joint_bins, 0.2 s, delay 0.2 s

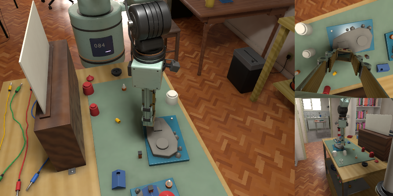R joints -7 42 106 0 32 -58, 778 89 115, 0 0 -100, 91 -42 0, 51. Torso joints 154. Camera 1282 -59 696, -69 20 -69, 27 96 0

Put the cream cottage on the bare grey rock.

126 130 126 130 127 108 69 128
